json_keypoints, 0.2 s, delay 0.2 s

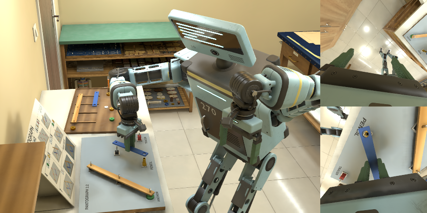R 459 -158 90, 0 0 -100, 94 33 0, 23. L 452 418 389, 0 0 -100, 0 -100 0, 110. Base. Camera 1245 1063 1067, -54 -70 -47, -79 61 1
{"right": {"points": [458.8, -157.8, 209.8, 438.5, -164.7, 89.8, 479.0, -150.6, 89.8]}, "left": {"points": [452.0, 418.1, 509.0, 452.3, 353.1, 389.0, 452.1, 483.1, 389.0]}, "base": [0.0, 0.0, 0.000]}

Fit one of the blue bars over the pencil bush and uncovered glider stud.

{"right": {"points": [457.9, -155.9, 196.0, 441.8, -163.4, 76.0, 475.3, -151.8, 76.0]}, "left": {"points": [452.1, 418.1, 508.8, 452.4, 353.1, 388.8, 452.2, 483.1, 388.8]}}
